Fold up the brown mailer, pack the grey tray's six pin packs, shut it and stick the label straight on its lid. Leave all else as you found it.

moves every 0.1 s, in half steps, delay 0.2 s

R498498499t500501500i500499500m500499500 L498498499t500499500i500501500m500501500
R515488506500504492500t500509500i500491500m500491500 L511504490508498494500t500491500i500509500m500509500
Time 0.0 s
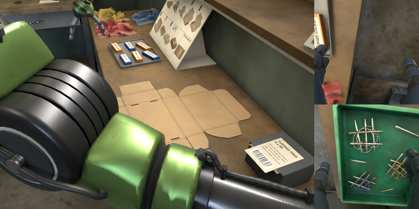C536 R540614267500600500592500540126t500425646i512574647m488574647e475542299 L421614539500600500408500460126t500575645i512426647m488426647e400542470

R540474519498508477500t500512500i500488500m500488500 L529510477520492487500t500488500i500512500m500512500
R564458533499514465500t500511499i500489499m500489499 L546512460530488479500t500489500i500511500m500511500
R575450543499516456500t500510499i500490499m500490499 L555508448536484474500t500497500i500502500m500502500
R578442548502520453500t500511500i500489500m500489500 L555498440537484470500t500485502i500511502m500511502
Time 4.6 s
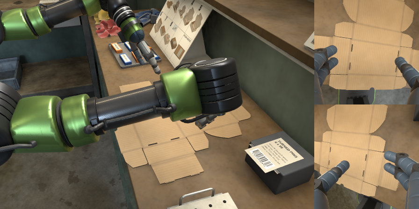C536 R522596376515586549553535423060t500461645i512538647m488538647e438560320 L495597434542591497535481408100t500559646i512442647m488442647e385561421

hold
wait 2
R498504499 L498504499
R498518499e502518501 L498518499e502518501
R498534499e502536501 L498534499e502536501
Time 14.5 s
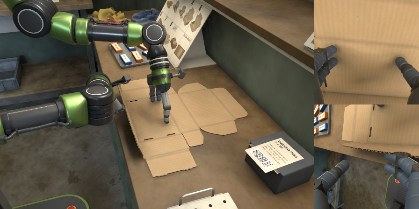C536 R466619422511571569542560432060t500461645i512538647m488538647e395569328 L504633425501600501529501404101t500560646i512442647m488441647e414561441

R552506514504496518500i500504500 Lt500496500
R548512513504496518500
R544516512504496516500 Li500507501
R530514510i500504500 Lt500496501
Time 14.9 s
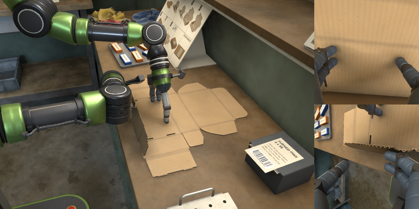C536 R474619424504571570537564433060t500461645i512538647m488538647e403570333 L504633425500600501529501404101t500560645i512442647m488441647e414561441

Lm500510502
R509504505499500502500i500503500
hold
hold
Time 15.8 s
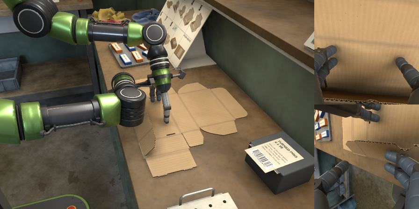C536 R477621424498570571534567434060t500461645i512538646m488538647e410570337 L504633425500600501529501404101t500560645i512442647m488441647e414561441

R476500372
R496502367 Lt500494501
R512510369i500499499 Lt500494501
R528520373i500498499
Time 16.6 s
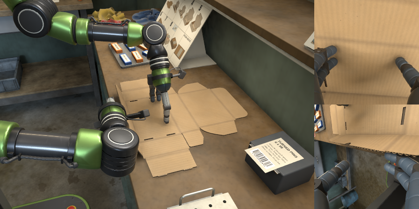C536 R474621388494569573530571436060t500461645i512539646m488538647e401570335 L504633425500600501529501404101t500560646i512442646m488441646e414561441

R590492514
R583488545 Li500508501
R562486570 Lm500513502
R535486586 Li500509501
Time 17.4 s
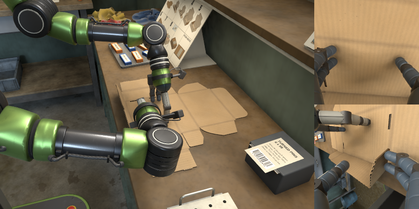C536 R493621392493569572530570435060t500461645i512539647m488538647e421569336 L504633425500600501529501404101t500559645i512441646m488441646e414561441

R462502535
Rm500498499 Lm500514502
Rm500497499
hold
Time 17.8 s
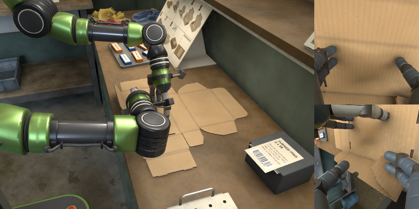C536 R488620402493569572530570435061t500461645i512538647m488540647e415570336 L504633425500600501529501404101t500559645i512442647m488441646e414561441

Rm500498500
Lm500515502
Rm500499501 Li500509502
hold
hold
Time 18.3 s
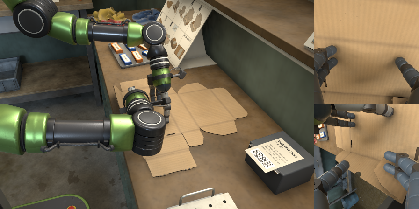C536 R486620403493569572530570435060t500461645i512538647m488537646e414570336 L504633425500600501529501404101t500560645i512442647m488441647e414561441

R498502501
Rm500501500 Lt500493501i500510501
hold
R500500500
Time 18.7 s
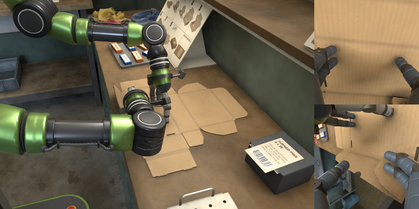C536 R486620403493569572530570435059t500461645i512538647m488537647e414570336 L504633425500600501529501404101t500560645i512442647m488442647e414561441

Lt500492502
Rm500501500
Lm500515502
R516496488t500508500i500492500m500492500
R540490465t500512500i500488500m500488500 Li500509501
R568490439t500512500i500488500m500488500 Lt500491501
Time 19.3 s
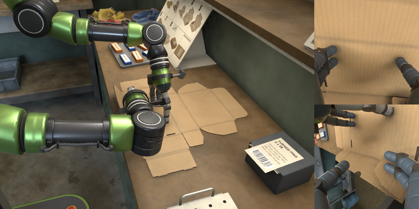C536 R486620403493569572530570435060t500461645i512538647m488537647e414570336 L504633425500600501529501404101t500560646i512442647m488442647e414561441

R586496419t500512500i500488500m500487500
R597506416498506499500t500512500i500488500m500487500
R603516426496516499500t500511500i500488500m500488500
R604524443494528498500t500507498i500494498m500494498
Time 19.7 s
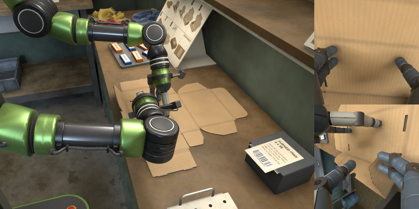C536 R494619396493569572530570436033t500474645i512525647m488525647e421569336 L504633425500600501529501404100t500559645i512443646m488442647e414561441

R603526457494538498500t500502500i500497500m500496500
R600528467492544498500t500507498i500494498m500494498 Li500508502
R598528472492548498500t500515494i500487496m500487496
R594534482493544496500t500501500i500499500m500498500
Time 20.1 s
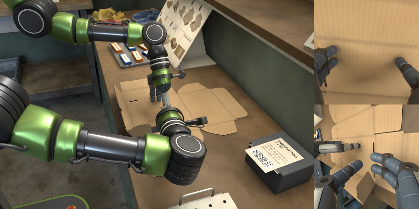C536 R511622385502570571522569431013t500485644i512515646m488514646e432566335 L504633425500600501529501404100t500559645i512442646m488442647e414561441

R589540493495538497500t500495503i500503502m500504502
R572538503497526497500 Lm500516501
R544526506m500504501 Lt500492502i500508501
hold
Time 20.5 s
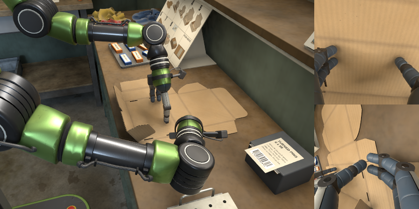C536 R526627382519572567506567426003t500490644i512510645m488509646e438565334 L504633425500600501529501404100t500559645i512442647m488442647e414561441

R506504502498504499500
Lm500513502
hold
Lm500512502
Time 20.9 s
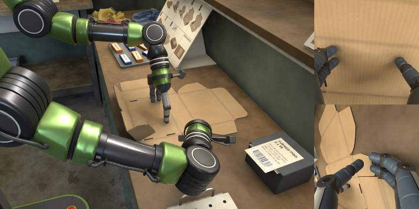C536 R532630382524572565502566425009t500486646i512512647m488513647e442563334 L504633425500600501529501404099t500559646i512442647m488444646e414561441

R499504502
R499510504 Lt500492501m500511502
R498514506
R498512508
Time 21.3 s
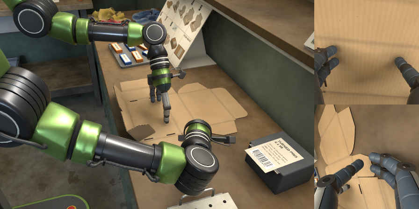C536 R532631382524573564501566425009t500486646i512512647m488513647e442563334 L504633425500600501529501404099t500559646i512442647m488444646e414561441

R497506510 Lm500510502
R497502512 Lt500493501
R496502514
R496502514
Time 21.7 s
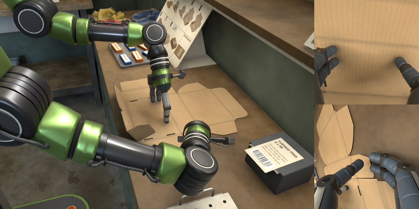C536 R532632383524573564501566425009t500486646i512512647m488512646e442563335 L504633425500600501529501404098t500558646i512442647m488443646e414561441

R496500514m500501500 Lm500509502
R495494511 Lt500494501i500507501
R495486511
R494476513m500498500
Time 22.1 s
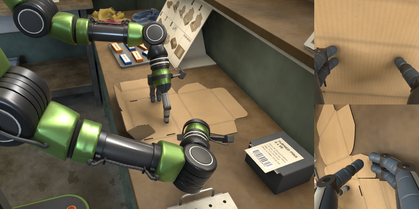C536 R532632384524573564501566425010t500486646i512512647m488515647e442563335 L504633425500600501529501404098t500558646i512442647m488443646e414561441

R494468515m500496499 Lt500495501m500509503
R493464519m500493499
R492464523m500490498
R490466528m500489497 Lt500496501i500505501m500509502
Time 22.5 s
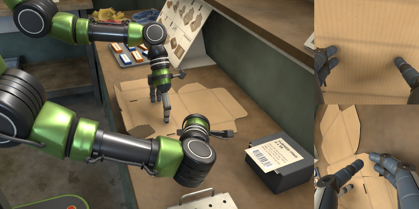C536 R531628385525573564501565424013t500486646i512512647m488520648e439564335 L504633425500600501529501404097t500558646i512443647m488443647e414561441

R489468534m500486496 Lt500497501i500504501
R485472540m500485496 Li500503501
R486478544501500502500m500487497 Lt500498501
R486482544498498501500 Li500502501
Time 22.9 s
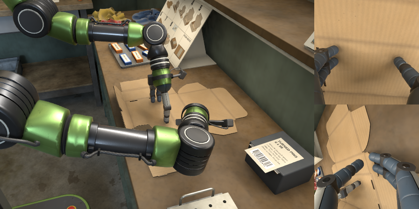C536 R530622388525573563502565424010t500486646i512512647m488514646e436565336 L504633425500600501529501404096t500557646i512445647m488442647e414561441

R488484544493496502500m500501501 Lt500498501i500501501m500508501
R490486547487494503500m500504502 Li500500501m500507501
R489492549482494504500m500506503 Li500499501
R488498553476492504500m500508503 Lt500498500i500498500m500506501
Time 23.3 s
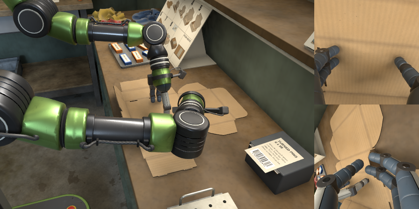C536 R528619395523575562502564423005t500486646i512512647m488504643e433566337 L504633425500600501529501404096t500558646i512446647m488444647e414561441

R488508555469488506500m500509504 Li500497500
R487520557463484509500m500511504 Li500496500m500506501
R487530557458482510500m500513504 Lm500506501
R488538553454482510500m500515505 Lt500499500i500495500
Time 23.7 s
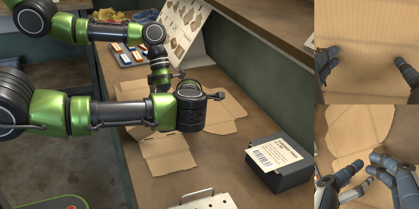C536 R526618402518583553504553415005t500486646i512512647m488504644e434566340 L504633425500600501529501404096t500558646i512445647m488443647e414561441

R490544547454482510500m500518506 Lm500505501
R491548543452482510500m500521508 Li500494500
R494542531459484508500m500524508 Lt500500501i500493500
R495530517m500527509 Li500492500
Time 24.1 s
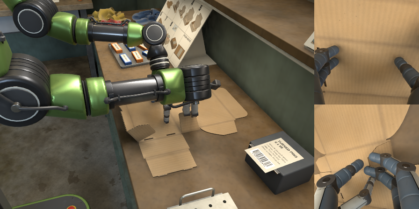C536 R524623410509594533511532406004t500486646i512512646m488501642e440563346 L504633425500600501529501404097t500558645i512445647m488443647e414561441

R499510510487494503500m500514503 Lm500504501
Rm500506501 Li500491499
Rm500499500 Lt500501500
Rm500495499 Li500491499m500504500
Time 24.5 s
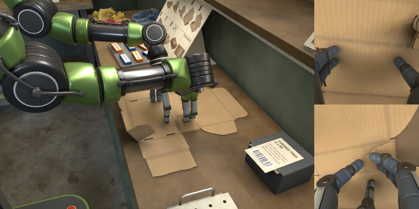C536 R523628413504598519516518403016t500486646i512513647m488527650e446560352 L504633425501600501529501404097t500557646i512445647m488443647e414562441

Rm500493498 Lt500502500i500493500
Rm500491498 Li500502500
Rm500491498 Lt500501500i500505500m500503502
R503496497t500494500i500506500m500498498 Li500507500
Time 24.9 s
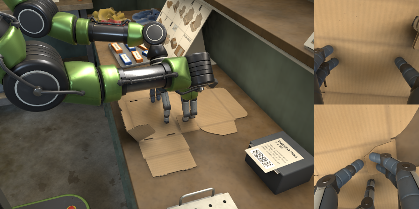C536 R523628413504598519516518403014t500486646i512513647m488523649e446559352 L504633425500600500529500404102t500559646i512436646m488443646e414561441

R510480484m500500498 Li500506501m500502502
R519464468t500495500m500502498 Li500505501
R522460450 Li500505501m500501502
R522470440498498499500
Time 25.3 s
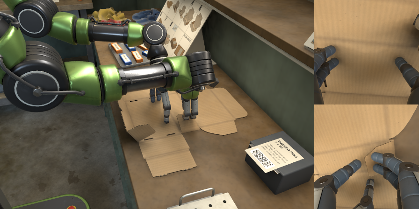C536 R524626412504598519516518403019t500481646i512517647m488518647e446559352 L504633425500600500529500404100t500559645i512440646m488444646e414561441

R519490445487490501500 Li500505501m500500502
R515508459479484503500m500500501 Li500505501
R511520474468478504500 Lm500500502
R507524483467478506500 Lm500500502
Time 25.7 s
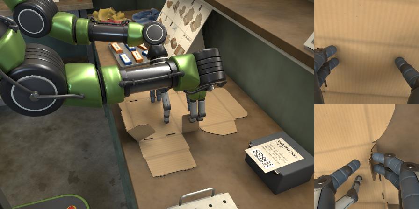C536 R527622403504599516518515403022t500480646i512519647m488519646e447560349 L504633425500600501529501404099t500559645i512442646m488443646e414561441

R502518492476484504500 Lm500499502
R501510496
hold
Lt500502500
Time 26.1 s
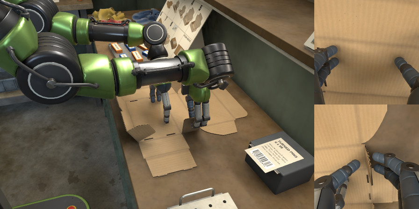C536 R528625400500600502528501404022t500480646i512519647m488519647e453556352 L504633425500600501529501404098t500558646i512443647m488443647e414561441

Lm500498501
Li500501500
Rt500506500i500495500m500495500 L491520502t500506500i500498501m500495501
L496502499i500497500m500494500
Rt500506500i500495500m500495500 L495488497499500496500t500507499i500496500m500493500
Rt500506500i500495500m500494500 L484480498502500486500i500496500m500493500
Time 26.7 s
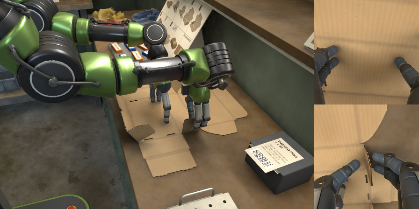C536 R528626400500600500529500404020t500481646i512518647m488518647e454555353 L504633425500600501529501404098t500559646i512444647m488443647e414561441

Rt500506500i500495500m500495500 L472476497507500475500m500494499
Rt500506500i500495500m500494500 L455482496511500466500t500496501i500502500m500502500
Rt500506500i500495500m500494500 L446492494515500460500t500498500i500499499m500498499
Ri500494500m500494500 L443500495515500459500t500498501m500499500
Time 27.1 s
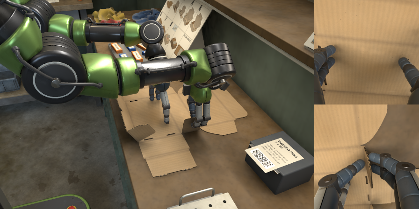C536 R529626400500600500529500404005t500489646i512512647m488512647e454556353 L503632424505600502529501404111t500565645i512439647m488436647e408564440

Rt500504498i500497498m500497498 L449508497514500462500t500493501i500503500m500503500
Rt500509495i500494496m500494496 L465516499511500474500t500499500i500499500m500504500
Rt500513492i500491495m500491495 L479524501t500496501i500503501m500503501
Rt500513493i500490495m500490495 L491530502t500503500i500498500m500501500
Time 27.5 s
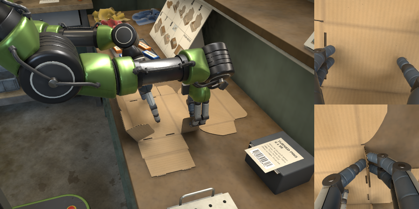C536 R528626400500600500529500404000t500492647i512509648m488508648e454555353 L495631424525596510530502404107t500562646i512440647m488436647e389569440

L496530501501500496500
Ri500490496 L496528501t500503499m500501499
L496528501t500504499
hold
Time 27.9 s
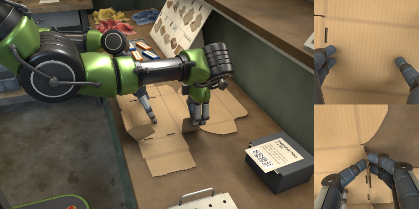C536 R528626400500600500529500404000t500494645i512509646m488508646e454555353 L493633424532594513530503405103t500559646i512440647m488438647e384569440

Lt500504499m500502501
Lt500505499
Lm500503502
Lt500505500
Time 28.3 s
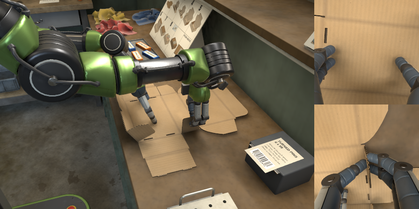C536 R528626400500600500529500404000t500494645i512509646m488508646e454555353 L493633424533593513530502405104t500560646i512439647m488438645e384569440

Lt500506500m500503503
R500498500
Lt500506499m500504503
hold
Lt500504499
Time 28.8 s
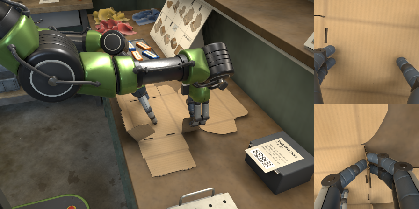C536 R528626400500600500529500404000t500494645i512509646m488508646e454555353 L493633424533594513530503405107t500562646i512439647m488438646e385569440

R500498500
Lm500505502
hold
Lt500502500
R496496499501500496500
R490492497503500488500
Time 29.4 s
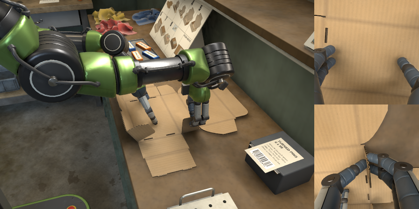C536 R528626400500600500529500404000t500494645i512509646m488508646e454555353 L493633424533594514531504405108t500563645i512439647m488438647e385569440

R481486495506500479500 Lm500506502
R471482492508500469500
R463482490510500461500 Lt500501500
R456482488513500458500
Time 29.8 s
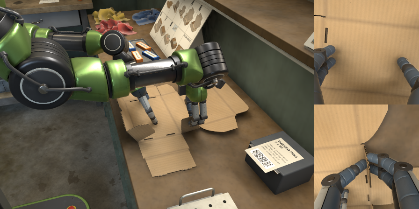C536 R527625400507600502529500404000t500494645i512509646m488509646e450558351 L493633424532594514531504405108t500563645i512439647m488438647e385569440

R452486487514500454500 Lm500507502
R448490486514500454500
R445498488514500454500 Lt500500499
R445504488514500454500 Lt500499500
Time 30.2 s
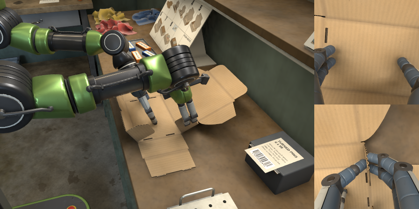C536 R522622398530595509529500404000t500494645i512509646m488509647e432566345 L493633424532594514530504405108t500564645i512439647m488438647e385569440

R445510488514500454500
R448516486514500454500t500511495m500489495 Lm500508502
R450522487514500454500 Lt500499501
R454528488512500456500
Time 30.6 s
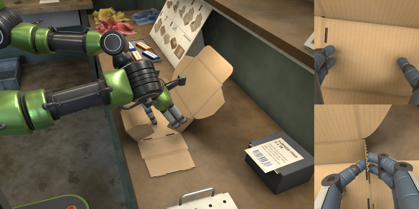C536 R515622396553583516529500404000t500494645i512509646m488509647e413570338 L493633424532594514530504405108t500563645i512439647m488438646e385569440

R459530489511500459500 Lm500509502
R465532491510500463500
R475528491507500473500 Lt500498502
Lm500509502
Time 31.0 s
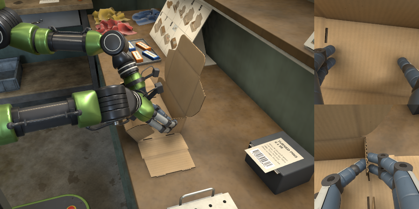C536 R509625395572566522529500404000t500493645i512508646m488509646e399570331 L493633424533593514530504405108t500564645i512439647m488438646e385569440

Lt500497502
R496510499 Lt500497501
Lm500510502
hold
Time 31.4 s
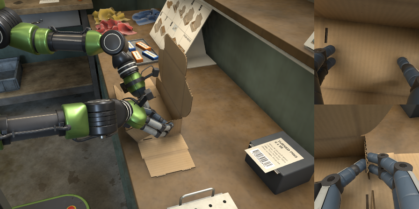C536 R507626394578558523529500404000t500493645i512508646m488509646e394569329 L493633424533593513530503405108t500563646i512439647m488438646e385569440

Lt500496500
L502502501500500500500
Lm500511503
hold
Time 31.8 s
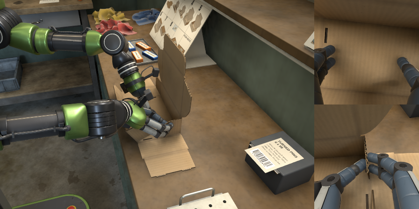C536 R507627394578558523529500404000t500493645i512508646m488509646e394569329 L493633424533593513530503405108t500563645i512439647m488438646e385569440

hold
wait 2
L498500499500500500500m500508501
hold
Lt500501500m500506501
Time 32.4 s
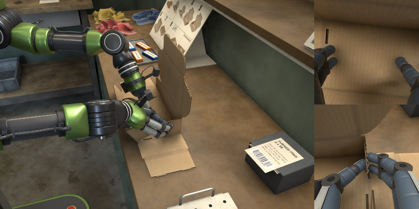C536 R507627394578558523529500404000t500493645i512508646m488509646e394569329 L494632424533593514530504405103t500560646i512439647m488441647e385570440

Lt500502500m500503500
L498500499500500500500m500502500
Lm500501500
Lm500499500
Lm500498500
Rt500513494i500490496m500487494 Lt500503500i500498500m500494500
